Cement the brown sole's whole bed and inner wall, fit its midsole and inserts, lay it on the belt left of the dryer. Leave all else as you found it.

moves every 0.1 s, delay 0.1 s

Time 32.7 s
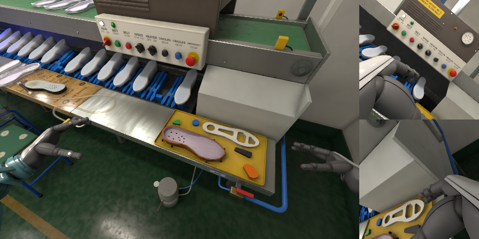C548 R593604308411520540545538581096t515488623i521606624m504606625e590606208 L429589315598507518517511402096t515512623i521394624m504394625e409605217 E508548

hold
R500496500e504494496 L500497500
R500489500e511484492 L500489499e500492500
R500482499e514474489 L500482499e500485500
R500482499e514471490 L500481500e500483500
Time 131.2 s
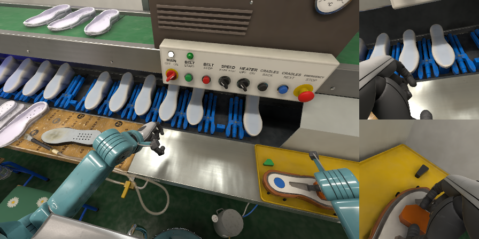C550 R623641287506598521598498480019t517523607i517569607m506545563e597602209 L485619325550587505509500400031t516485607i516422608m507457574e414609253 E512550

hold
Ri500496499
Rt500501500i500499500
Rt500499500i500501500
Rt500498500i500501500
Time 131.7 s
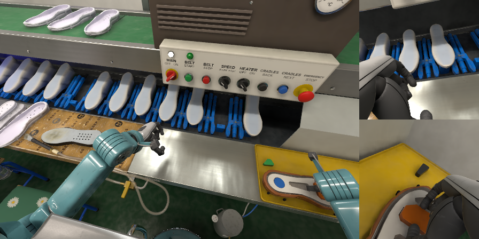C550 R623641287506598521598498480019t517523607i517569608m506545563e597602209 L485619325550587504510500400031t516485607i516422608m507457574e414609253 E512550

Rt500497500i500502500
Rt500497500i500502500
Rt499495500i500506499m500499502
Ri499506499m500499505
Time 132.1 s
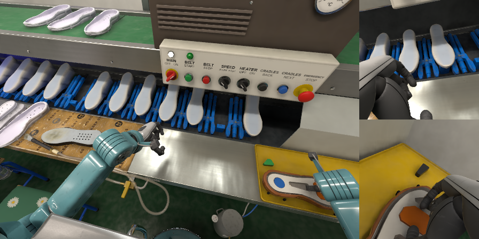C550 R623641287506598521598498480024t517520607i517572608m506545563e597602209 L485619325550587505510500400031t516485607i516422608m507457574e414609253 E512550

Rm500498507
Ri499502500m500499507
R501499500t500503500i500497501m500500507
R502492500498498501500t501505500i501495501
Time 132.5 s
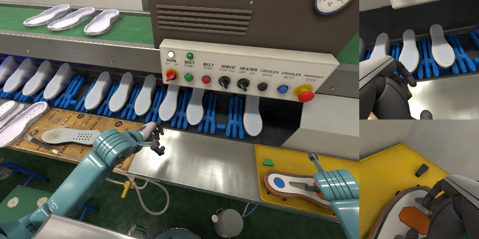C550 R623641287506598521598498480029t516516607i516577607m506543570e597602209 L485619325550587505510500400031t516485607i516422608m507457574e414609253 E512550

R504486501496494502500
R508486501494489503500t501504500i501495500
R511490502491486504500
R515494502490484504500
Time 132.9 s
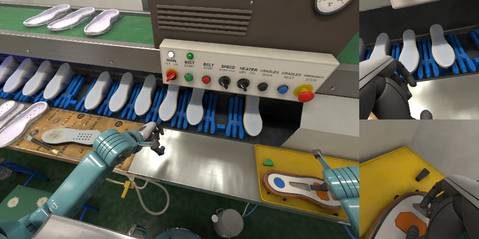C550 R624637287502599516599500488022t517521607i517572608m506544574e601600209 L485619325550587505509500400031t516485607i516422608m507457574e414609253 E512550

R517497502491483504500t500501500
R518499501492483504500
R518499502493483504500t500498500
R518500502493483504500t500500499i500498499m500500499
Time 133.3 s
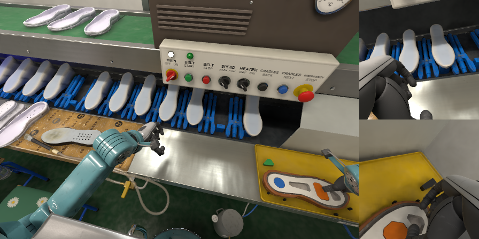C550 R631635287494600502599506512019t517523607i517570608m506544574e608594210 L485619325550587505510500400031t516485607i516422608m507457574e414609253 E512550

R519500501494482504500t500501500i499500500m499500500
R520500501495481503500t500502500m499500500
R519500501496481502500i500501500m500500501
R519499501496481502500e514482497
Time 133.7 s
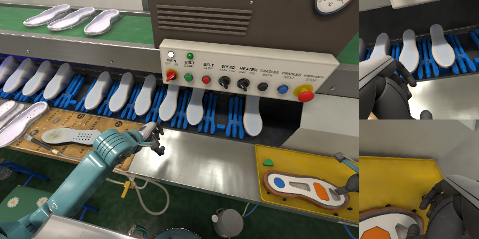C550 R640635287490599489591514540018t517523607i517570608m506544574e616585209 L485619325550587505509500400031t516485607i516422608m507457574e414609253 E512550

R520499501497481501500e513482497
R520500501499481500500e511484497
R520500501500481500500
R520500500500481499500
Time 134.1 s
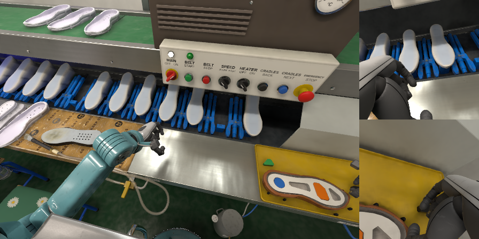C550 R648635287492598483576517563018t517524607i517570607m506544575e621578208 L485619325550587505509500400031t516485607i516422608m507457574e414609253 E512550

R520500500501481498500
R520500500502481496500
R521500500503481495500
R520501499503482494500
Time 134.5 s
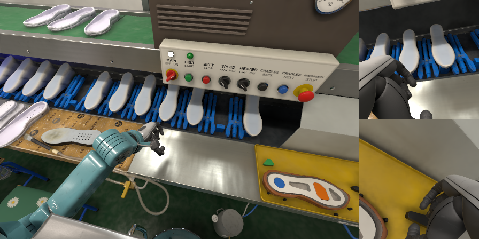C550 R657635287501599484556513582018t517524607i517570607m506544575e623574206 L485619325550587505509500400031t516485607i516422608m507457574e414609253 E512550

R519503499504483493500
R516508499505483492500
R512511499505485491500
R506508499503491494500
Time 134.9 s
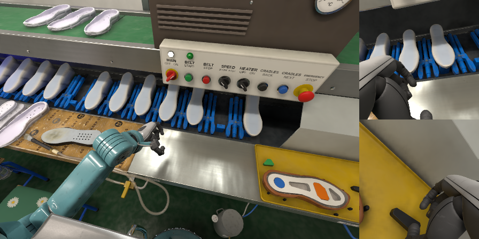C550 R665637287515599491535503594018t517524607i517570607m506544575e624572203 L485619325550587505509500400031t516485607i516422608m507457574e414609253 E512550

hold
hold
R500500500
hold
R499505500
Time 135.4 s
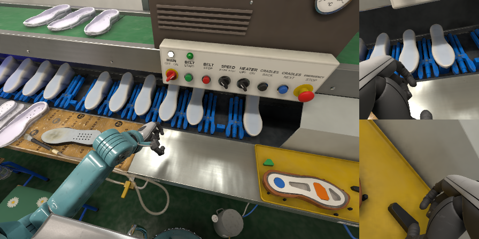C550 R666638287518598494530500595018t517524607i517570607m506544575e624572203 L485619325550587505510500400031t516485607i516422608m507457574e414609253 E512550

R498513500
R499518500
R499517500
R499511501
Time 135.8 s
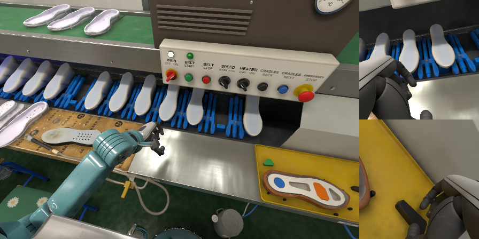C550 R666644287518598494530500595018t517524607i517570607m506544575e622575204 L485619325550587504510500400031t516485607i516422608m507457574e414609253 E512550

R499505500500499500500
hold
hold
Rt501505499i501495500
Rt501511500i501489501
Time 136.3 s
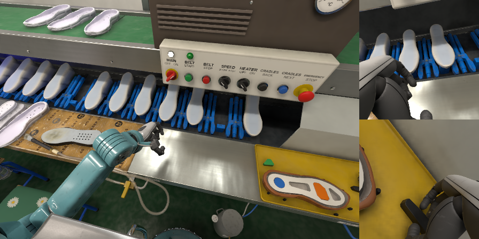C550 R665646287518598494529500596018t517524607i517570607m506544575e622576205 L485619325550587505510500400031t516485607i516422608m507457574e414609253 E512550

Rt500502500i500499500m500500499
Rt500503499i500498499m500500497
Rt499496499i500498499m500500499
Rt500499499i501494499m500500499
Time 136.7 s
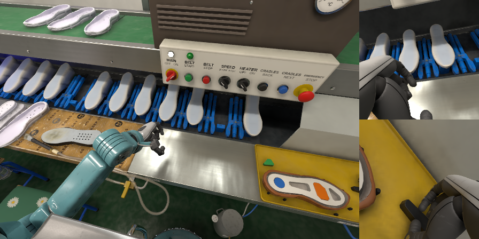C550 R665646287518598494530500596009t517530606i518565607m506544573e622576205 L485619325550587505510500400031t516485607i516422608m507457574e414609253 E512550

Rt500500499i501494498m500500497
Rt500504501i500497501m500500502
Rt500501500i500500501m500500502
Rt500502499i500498499m500500501
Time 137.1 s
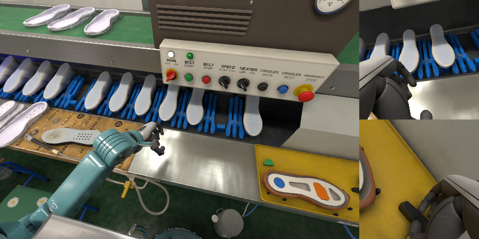C550 R665646287518598494530500596008t517529606i518561608m506543573e622576205 L485619325550587505510500400031t516485607i516422608m507457574e414609253 E512550

Rt501503498i501496497m500500497
hold
Rt500504499i501494498m500500497
Rt500503499i501494498m500500497
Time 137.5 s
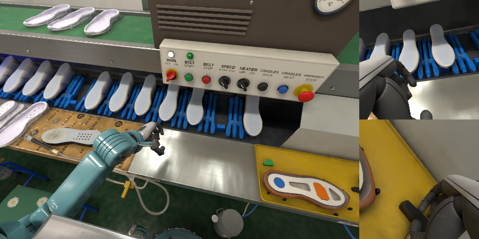C550 R665646287518598494530500596008t518530606i518562608m506543571e622576205 L485619325550587505510500400031t516485607i516422608m507457574e414609253 E512550

Rm500500497
hold
Rm500500497
R500499500
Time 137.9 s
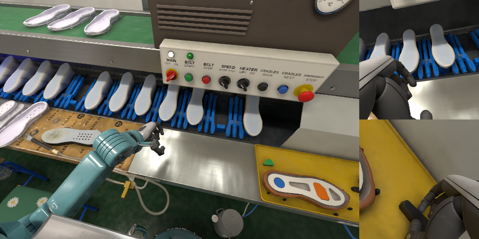C550 R665645287518598494530500596007t518530606i518562608m506543567e622576205 L485619325550587505510500400031t516485607i516422608m507457574e414609253 E512550

R500489500
R497478500m500501497
R486476500500499500500
R474481501
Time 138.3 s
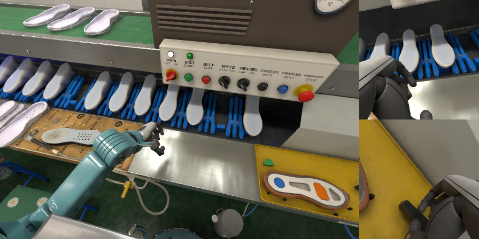C550 R664640287519598494529500596008t518530607i518562608m506544564e623574203 L485619325550587504509500400031t516485607i516422608m507457574e414609253 E512550

R465489502500498501500
R460496503
R458500502500498501500
R458500502500498501500
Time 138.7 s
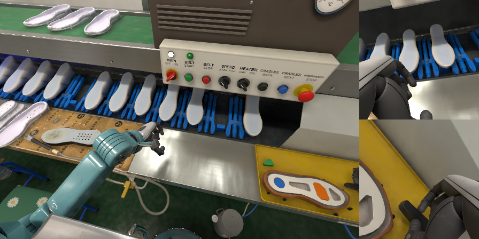C550 R647636288518598495527500596008t518530607i518562608m506544563e621574197 L485619325550587504510500400031t516485607i516422608m507457574e414609253 E512550

R458500502500498501500
R458500503500498501500
R458501502500498501500
R457500502500498501500
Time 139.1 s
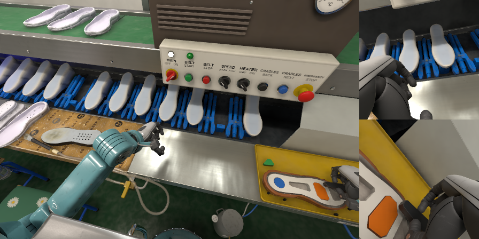C550 R631636289517598495524500597008t518530607i518562608m506544563e618578196 L485619325550587505510500400031t516485607i516422608m507457574e414609253 E512550

R458500502500498501500
R459501503500498501500
R467503502500498501500
R476504501
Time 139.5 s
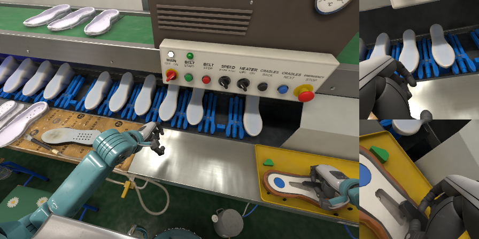C550 R614636290516599496522500598008t518530607i518562608m506544563e614584196 L485619325550587505510500400031t516485607i516422608m507457574e414609253 E512550

R483506501500499501500
R488506501
R494504500500499500500
hold
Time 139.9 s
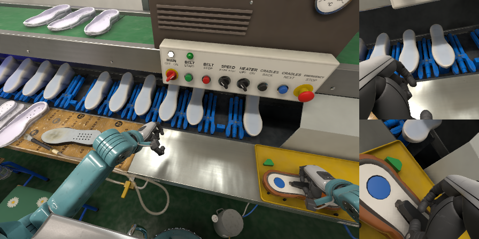C550 R607638291516599496520500598008t518530607i518562608m506544563e610589197 L485619325550587505510500400031t516485607i516422608m507457574e414609253 E512550

R499500500
hold
hold
R500501501
R499501502501501501500
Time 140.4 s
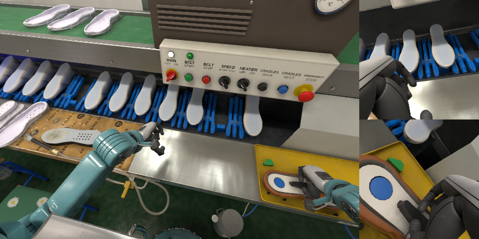C550 R607638291516599496520500598008t518530607i518562608m506544563e610589197 L485619325550587505510500400031t516485607i516422608m507457574e414609253 E512550

R499503502
R500505501
R500505500
hold
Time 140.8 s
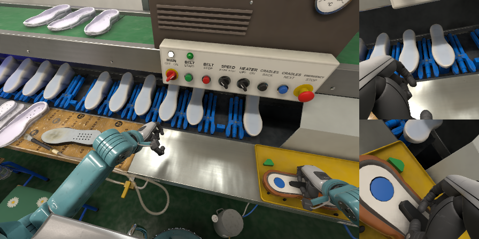C550 R607640291515599497521500598008t518530607i518562608m506544563e609590198 L485619325550587505510500400031t516485607i516422608m507457574e414609253 E512550

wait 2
Rt499501499i500497498
Rt501500500i500499500
Rt500499500i500501500
Rt500498500i500502500
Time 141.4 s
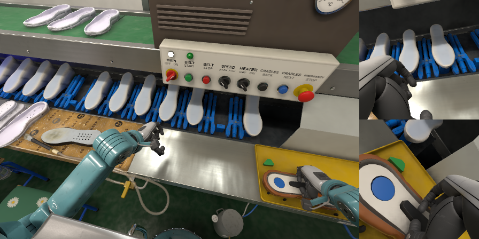C550 R607640291515599497521500598008t518530607i518562609m506544563e609590197 L485619325550587505510500400031t516485607i516422608m507457574e414609253 E512550

Rt500497501i500503500
Rt499495500i499506500m500499503
Rt499495499i499507499m500500506
Rt499497499i499505499m500498507
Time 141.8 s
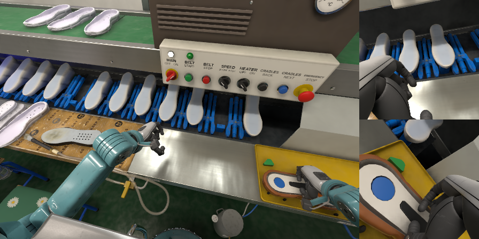C550 R607640291515599497521500598013t518527607i518565609m506544564e609590197 L485619325550587505510500400031t516485607i516422608m507457574e414609253 E512550

Rm500500506
Rm500500505
R499496501500498500500t499495500i499505500m500501504
R499489502500495500500t498493500i499507500
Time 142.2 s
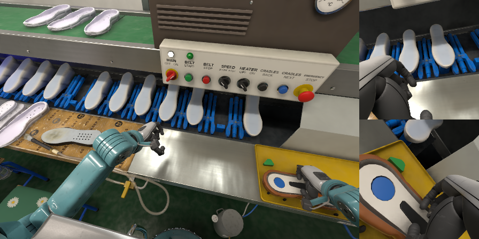C550 R607640291515599497521500598018t517524606i517570608m506543572e609590197 L485619325550587505510500400031t516485607i516422608m507457574e414609253 E512550

R498486503500491500500t499494500
R496489504500486500500
R495494506500482500500
R494497507500481500500
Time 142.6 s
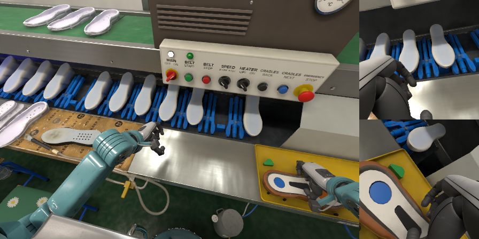C550 R606636293515599499508500600028t516517606i516577608m506544574e614585198 L485619325550587505510500400031t516485607i516422608m507457574e414609253 E512550

R494499508500481499500
R493500508500481500500
R494500508500481500500
R494500508500481500500
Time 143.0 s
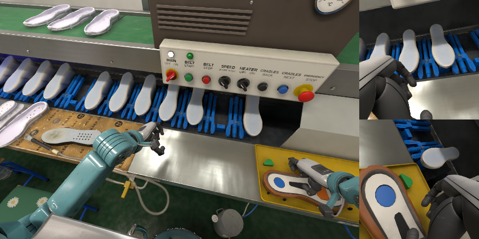C550 R603635296516599504477500597028t516517606i516577608m506544574e621577203 L485619325550587505510500400031t516485607i516422608m507457574e414609253 E512550

R494500508500481500500
R494500508500482500500
R494500508500482500500
R493500508500481500500
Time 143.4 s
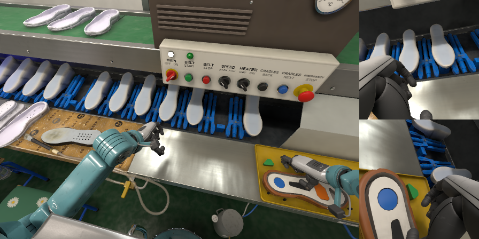C550 R600635300515599508452500588028t516517606i516577608m506544574e624573209 L485619325550587505510500400031t516485607i516422608m507457574e414609253 E512550

R493500508500481500500
R494500508500481500500
R494500508501481500500
R494500508501481500500
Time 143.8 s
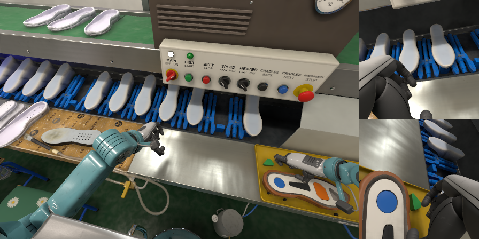C550 R598635303512599511432500573028t516517606i516577608m506544574e624574213 L485619325550587505510500400031t516485607i516422608m507457574e414609253 E512550

R493500508500481500500
R494499508500481499500
R494500508500481499500
R494500509500481500500
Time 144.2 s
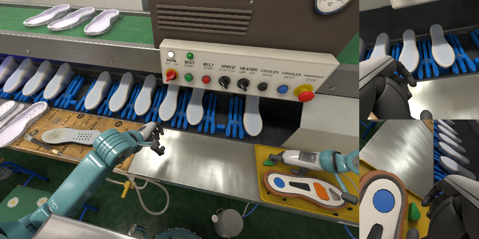C550 R595635307509598515415500552028t516517606i516577608m506544574e622577220 L485619325550587505510500400031t516485607i516422608m507457574e414609253 E512550

R493500509501481500500
R493500508501481500500
R494501508500481500500
R495502508500481500500
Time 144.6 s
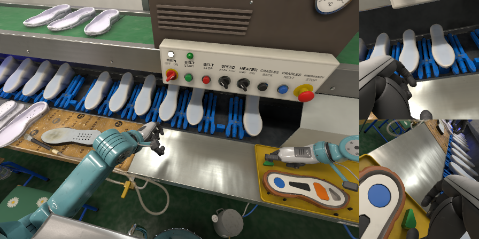C550 R592635310505598518404500526028t516517606i516577608m506544574e620580229 L485619325550587505510500400031t516485607i516422608m507457574e414609253 E512550

R494503508500481500500
R495504507500481500500
R496505506501481500500
R498507504501482500500
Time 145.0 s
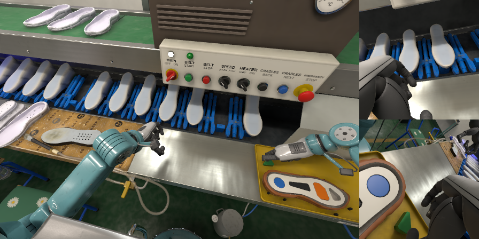C550 R589636314499598518400500498028t516517606i516577608m506544574e616582239 L485619325550587505510500400031t516485607i516422608m507457574e414609253 E512550

R499506502500486499500
R499504501500493499500
hold
R500500500500500500500
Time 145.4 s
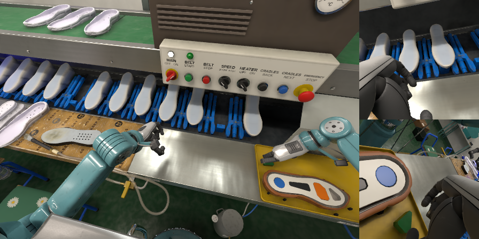C550 R588638315496598519402500478028t516517606i516577608m506544574e613582245 L485619325550587505510500400031t516485607i516422608m507457574e414609253 E512550

hold
R501501500
R501509500
R502516499500501500500
R501518499
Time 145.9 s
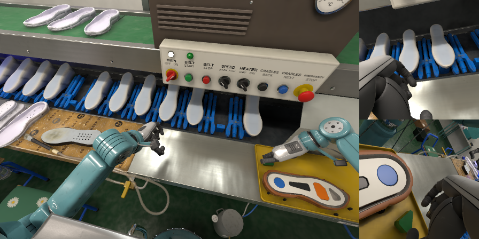C550 R589641315496598518402500479028t516517606i516577608m506544574e612583246 L485619325550587505510500400031t516485607i516422608m507457574e414609253 E512550

R500514499
R500508499
hold
hold
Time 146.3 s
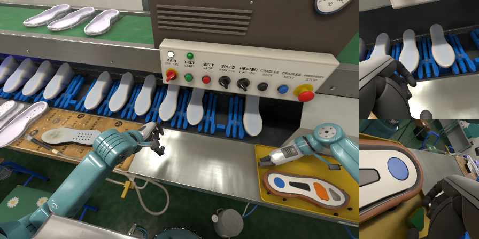C550 R589646314496598519402500479028t516517606i516577608m506544574e611584246 L485619325550587505510500400031t516485607i516422608m507457574e414609253 E512550

R500500500t500503500i500497500
Rt501508500i501492500
Rt500504500i500499500
Rt500503499i500498499m500500498
Rt500497500i500499500m500499500
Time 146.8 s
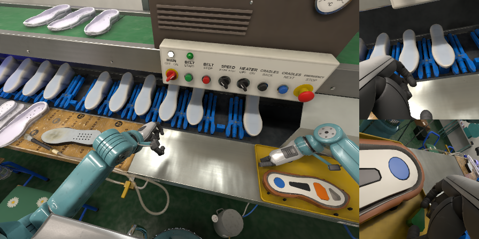C550 R589646314496598519402500479021t516522607i517572608m506544574e611584246 L485619325550587505510500400031t516485607i516422608m507457574e414609253 E512550

Rt500499500i500495499m500500499
Rt501501500i501495499m500500497
Ri501495499m500500497
Rt501504499i501495499m500500497
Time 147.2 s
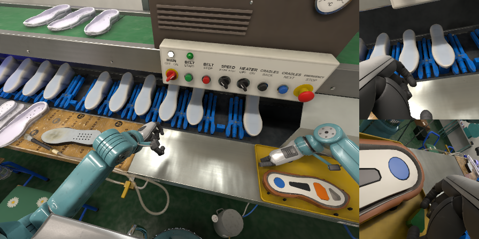C550 R589646314496598519402500479021t516521606i517570607m506544572e611584246 L485619325550587505509500400031t516485607i516422608m507457574e414609253 E512550

Rt500504499m500500497
Rt500505499m500500497
Rm500500497
R500495500501501500500t500504499m500500497
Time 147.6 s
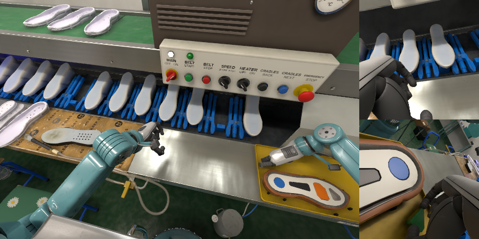C550 R589646314496598519402500479020t517522607i517570608m506544568e611584246 L485619325550587505510500400031t516485607i516422608m507457574e414609253 E512550

R500486500502503500500m500500497
R501481498505506501500
R503482496509510502500m500501498
R506487494512513502500
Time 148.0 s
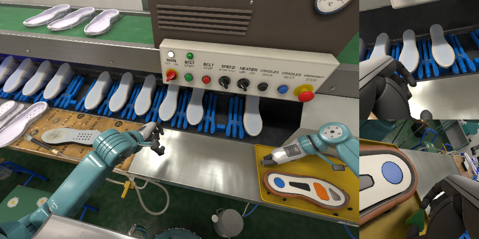C550 R589640314497597524401500486020t517522607i517570608m506544565e615583238 L485619325550587504509500400031t516485607i516422608m507457574e414609253 E512550

R509490492512514501500
R511494490512515500500
R513497489512515500500
R514499488512515500500e511487461
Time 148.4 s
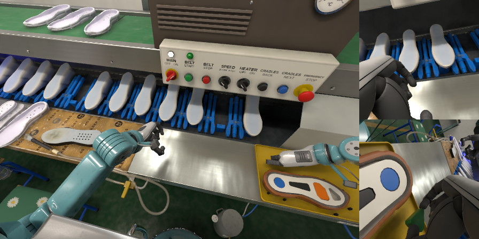C550 R593636312502592539400501504020t517522607i517570608m506545564e619581226 L485619325550587504509500400031t516485607i516422608m507457574e414609253 E512550

R515500488511516499500
R516501488509516498500
R516501487508517498500
R517501487507517497500
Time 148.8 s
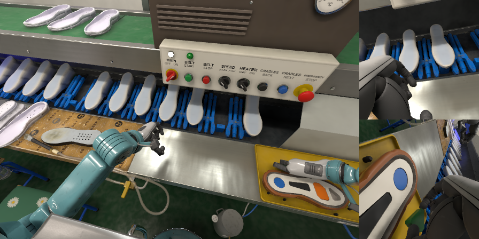C550 R600636307516584551404500530020t517522607i517570608m506545564e623574208 L485619325550587504509500400031t516485607i516422608m507457574e414609253 E512550

R517501487506518497500
R516501488505518498500
R515500488503518499500
R517499489500518500500
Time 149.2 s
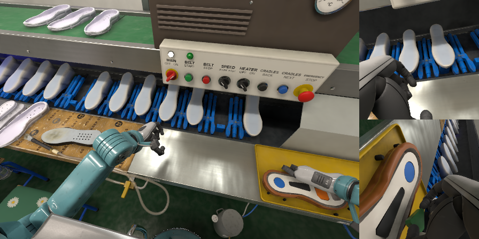C550 R607636302530580552414500551020t517522607i517570608m506545564e625569201 L485619325550587504509500400031t516485607i516422608m507457574e414609253 E512550

R519500489498519502500
R519500489497519503500
R519500488496519504500
R518499489496518505500
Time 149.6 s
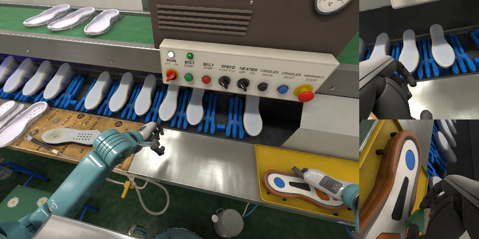C550 R615636296541581541430499571020t517522607i517570608m506545564e619575193 L485619325550587504509500400031t516485607i516422608m507457574e414609253 E512550

R518499490495517506500
R518499490495516508500
R517500491495516509500e495506498
R516500491495515510500e496505500
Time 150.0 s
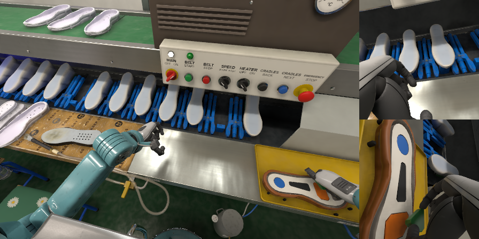C550 R623636291541588525450499587020t517522607i517570608m506545564e615579189 L485619325550587504509500400031t516485607i516422608m507457574e414609253 E512550

R516499492495515511500
R516500492496514511500
R515503493496514511500
R512505494497514512500
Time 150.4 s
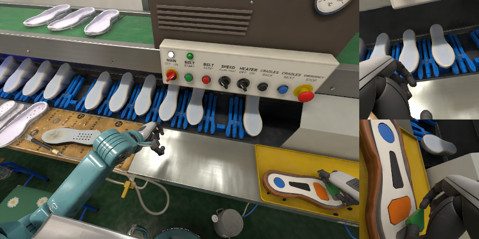C550 R630636287529595510473499596020t517522607i517570608m506545564e614580190 L485619325550587505509500400031t516485607i516422608m507457574e414609253 E512550

R510508495497513512500
R508508496498510509500
hold
hold
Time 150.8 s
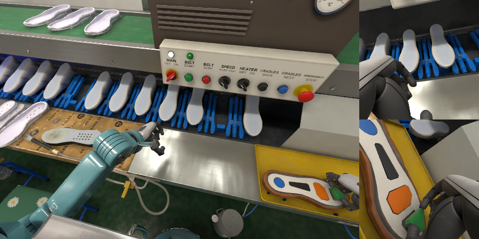C550 R633639284516599503488499599020t517522607i517570608m506545564e614581191 L485620325550587504510500400031t516485607i516422608m507457574e414609253 E512550

hold
R499501500
R498502501
R498504501500500501500
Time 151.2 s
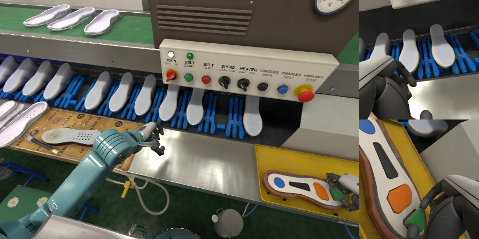C550 R633640284516599503489499599020t517522607i517570608m506545564e613582191 L485619325550587505510500400031t516485607i516422608m507457574e414609253 E512550

R499505500
R500504500
R500502500
hold
